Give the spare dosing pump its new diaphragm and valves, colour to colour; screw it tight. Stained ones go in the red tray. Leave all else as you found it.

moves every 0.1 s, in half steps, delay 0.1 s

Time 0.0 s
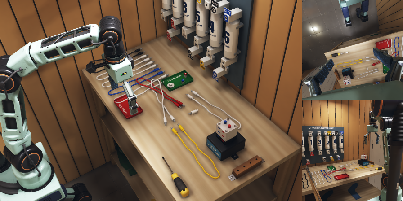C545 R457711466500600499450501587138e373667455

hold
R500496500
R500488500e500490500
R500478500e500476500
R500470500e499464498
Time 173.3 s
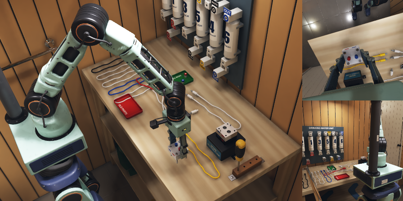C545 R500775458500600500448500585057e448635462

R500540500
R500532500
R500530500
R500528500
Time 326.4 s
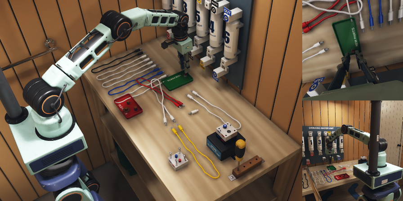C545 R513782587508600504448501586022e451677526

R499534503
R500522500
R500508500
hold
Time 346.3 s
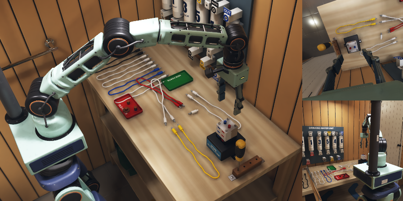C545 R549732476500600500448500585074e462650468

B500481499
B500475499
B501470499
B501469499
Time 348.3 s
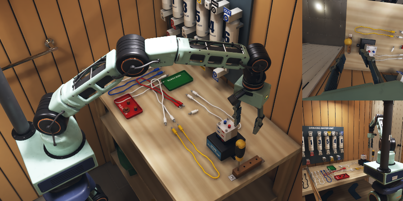C545 R560733451500600500417500555058e473649445

R487510475500402500500
R487508475500402500500
R487508475500404500500
R490508478500418500500
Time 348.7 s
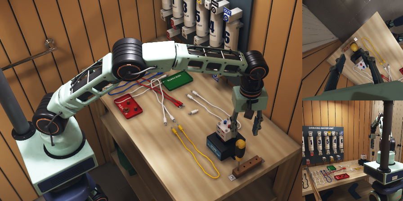C545 R557735445500600500401500486058e471647438

R493508484500434500500
R496504491500462500500
hold
hold
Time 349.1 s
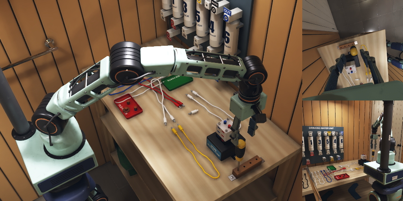C545 R556736442500600500415500448058e470646433

hold
R495522498499500498500
R494542496499500494500
R497554497
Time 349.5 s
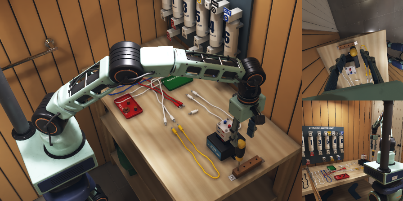C545 R555741442502600500415502448058e469646433

R501554497
R502556499
R503550501
R501530502
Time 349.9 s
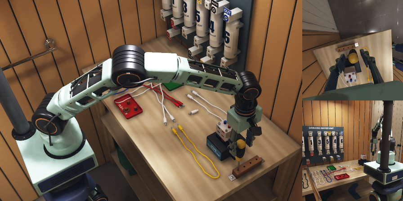C545 R555753442503600500414502448058e472649432

R500510500
hold
R500498500500500500460
R500500500500500500460
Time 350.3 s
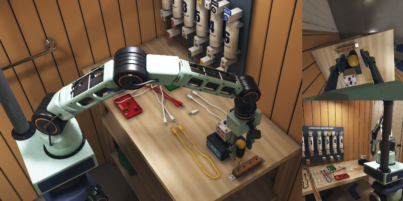C545 R555754442503600500414502448057e472650432

R500500500500500500460
R500500500500500500460
R500500500500500500464
hold
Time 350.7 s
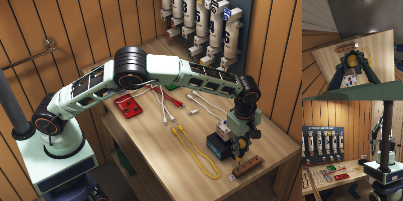C545 R555754442503600500414502448028e472650432

hold
hold
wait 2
R500466500
R500432504500498500500
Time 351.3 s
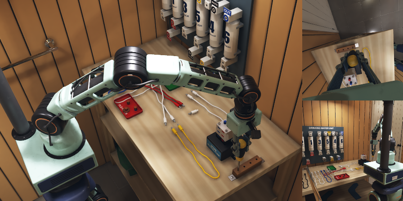C545 R555754442503600500414502448028e471649432

R499404518500488500500
R501394537500474500500
R502400565499452503500
R501416587499436503500
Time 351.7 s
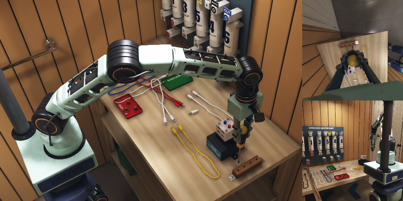C545 R555733447503600500423502437028e468644436

R502424604499426503500
R502432604499424503500
R502442593499432503500
R501458572501448502500
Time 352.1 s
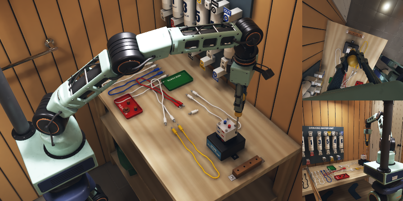C545 R555718467501600500462500407028e470645443

R500476539500472500500
R500492511500492500500
hold
hold
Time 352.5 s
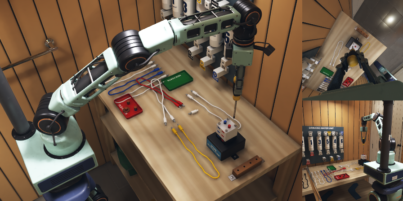C545 R555712477500600499486499401028e472648448

R504514489
R507526482
R507530486502500499500
R502526495
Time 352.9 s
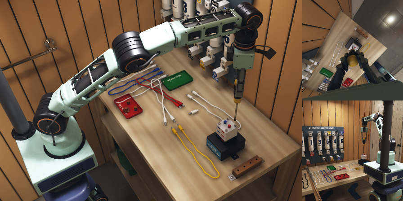C545 R556715475500600500486500401028e472648447

R498522501500500500500
R500520500500508500500
R500514500500546500500
R500512500500586500500
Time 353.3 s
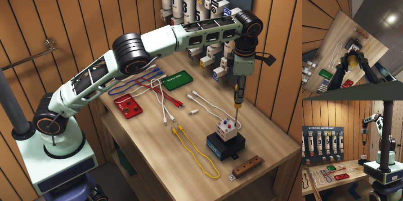C545 R556719474500600500479501402028e472648446

R501512502498604501500
R503512501499610503500
R503512501501612502500
R501512502500612500500
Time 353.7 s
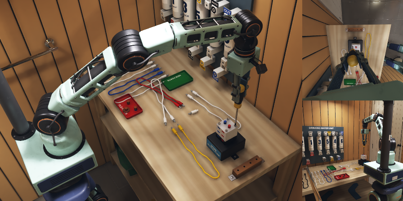C545 R556719474500600500417500445028e472647450

R502512504500612500500
R502512504500610500500
R503512503502608499500
R503512503502610499500
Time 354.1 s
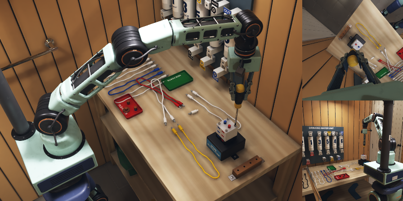C545 R556719474500600500403500524028e471647453

R503512503502612499500
R503512503499610498500
R503512503499610498500
R504512500500612500500
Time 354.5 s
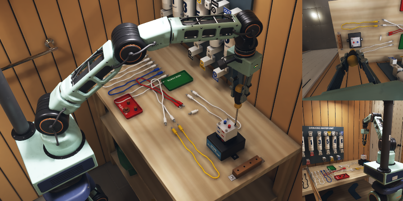C545 R556719474500600500453500588028e470646457

R504512500500608500500
R503512501499608498500
R503512503499610498500
R503512501499610498500
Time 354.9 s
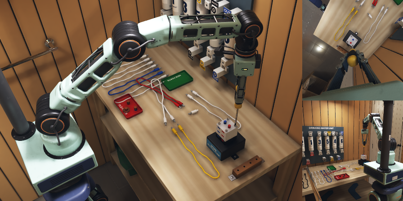C545 R556719474500600500532500595028e469646460

R504512500500612500500
R504512500500612500500
R503512503498610501500
R503512503497612499500
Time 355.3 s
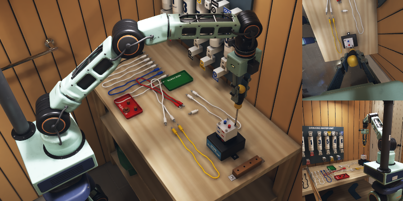C545 R556719474499600501587500550028e469647463

R503512501499610498500
R503512501499610498500
R503512501500610500500
R503512503500604500500
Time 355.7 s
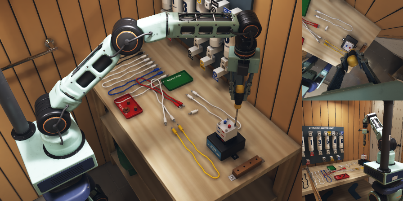C545 R556719474500600500592501460028e469648467

R503512503499566498500
R503512503499524498500
hold
hold
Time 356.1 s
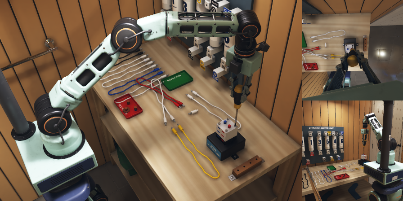C545 R556719474500600500569500428028e469648469

R504490500
R501472502
R491470510
R485486520
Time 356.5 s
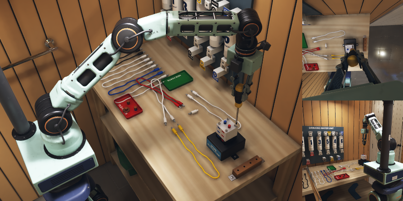C545 R556716474500600500569500428028e467647469

R489500516
R498504505
R500506500
R500510500
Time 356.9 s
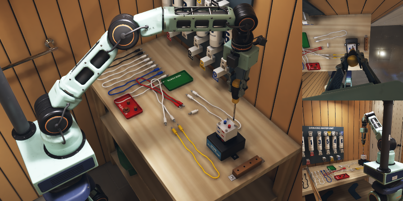C545 R554716477501600500569500428028e466646470

R501516502
R500522500
R500522500
R500518500
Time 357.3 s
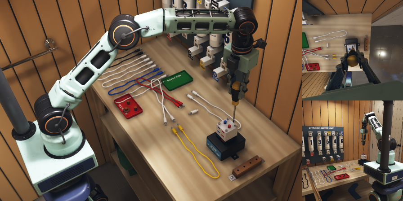C545 R554719477500600500569500428028e466646470

hold
hold
R500508500
hold
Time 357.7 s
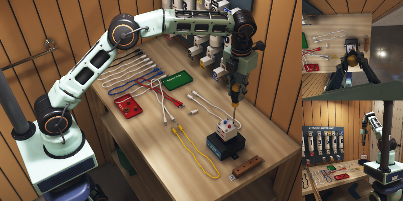C545 R554720477501600500569500428028e466646471

R500504500
R500480500
R501456497499496503500
R505462487500484500500
R509486481500466500500
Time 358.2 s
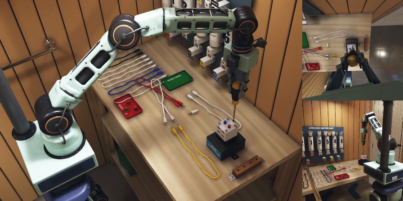C545 R554715476500600500571500430028e467646469

R509500485500436500500
R505500496500408500500
R500498500500396500500
R499498498499394498500
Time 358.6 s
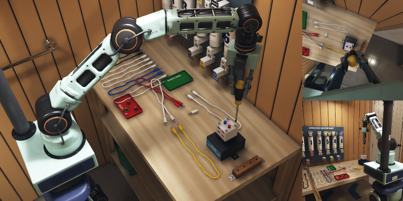C545 R556714474500600500594500467028e468647466

R500500500500392500500
R500502500500392500500
R500504500500394500500
R500502500502392499500
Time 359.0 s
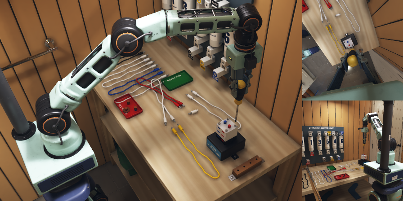C545 R556715474500600500584500555028e468646463

R500502500502394499500
R499504498500394500500
R500504500500392500500
R500502500500392500500
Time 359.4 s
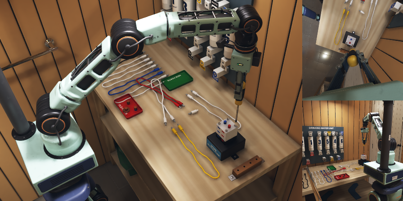C545 R556715474500600500528500596028e469645460

R500502500500394500500
R500504500500394500500
R500504500500394500500
R500504500500392500500
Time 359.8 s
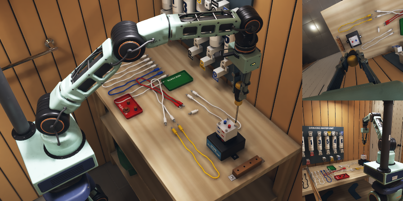C545 R556716474500600500450500587028e469646457

R500502500500392500500
R501502502500392500500
R501502502502392499500e503502477
R500504500502396499500
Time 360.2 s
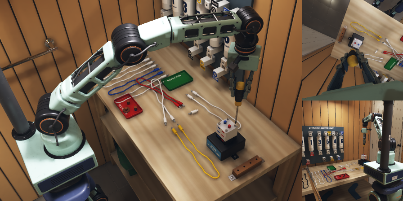C545 R556717474500600500401500513028e471646452

R499504498500394500500
R498502501499402498500
R499500503500438500500
R500500500500478500500
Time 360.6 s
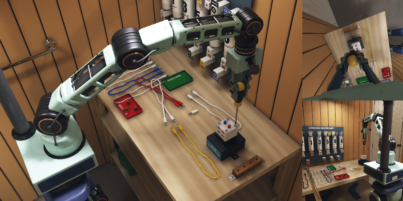C545 R556718474500600500415500447028e471646450

hold
hold
hold
R499502498
R499510498
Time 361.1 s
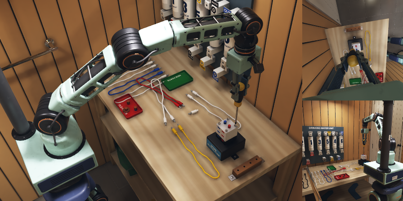C545 R556718474500600500421500439028e471647449

R500516500500508500500
R500512500500546500500
R500506500500588500500
R501506502500606500500
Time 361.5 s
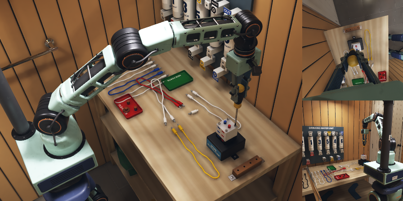C545 R556719474500600500408500460028e471646450

R501506502500610500500
R501504502500612500500
R501504502500612500500
R501504502500612500500
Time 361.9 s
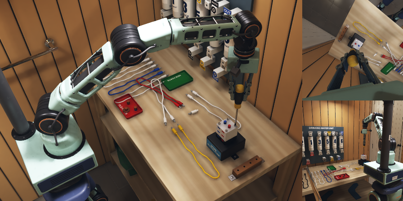C545 R556720474500600500405500531028e470646453

R501504502500612500500
R503504501500612500500
R503504501500610500500
R501504502500610500500
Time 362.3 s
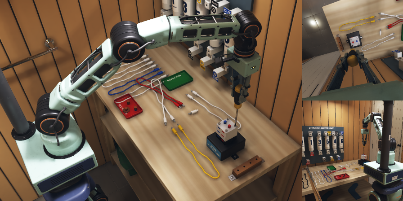C545 R556720474500600500459500591028e469645457

R501504502500610500500
R501504502500612500500
R503504501500612500500
R501504502500610500500
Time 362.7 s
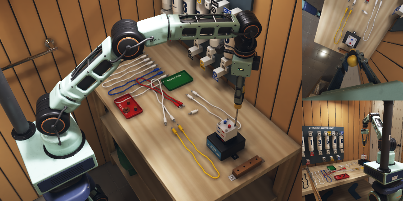C545 R556720474500600500550500587028e469646461

R501504502500610500500
R501504502498614501500
R501504502498610501500
R501504502500612500500
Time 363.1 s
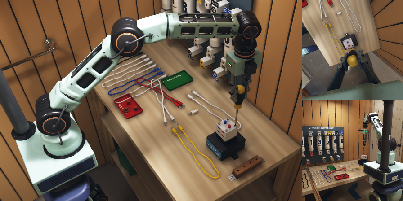C545 R556720474500600500598500521028e468647465

R501504502500612500500
R501504502498612501500
R501504502498602501500
R501504502500566500500
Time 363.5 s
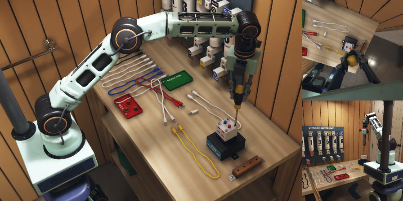C545 R556720474500600500587500451028e468647468

R500504500500522500500
R501504502500504500500
hold
R501502502
